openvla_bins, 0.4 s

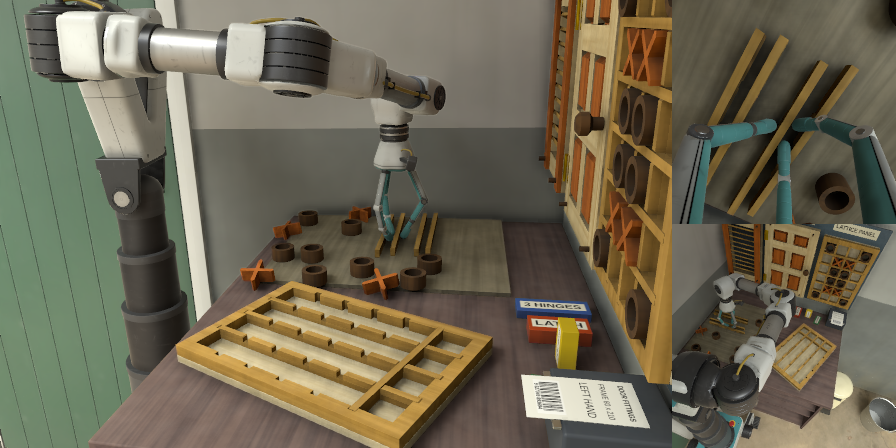R 127 20 1270, 4 95 32, -98 -2 20, 22, tips 0 -17 199, 15 9 200, -15 9 199. Base. Camera 458, -4 -95 -32

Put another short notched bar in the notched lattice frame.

128 128 128 128 128 128 18 128 131 128 124 126 128 131 127 128 128 128 128
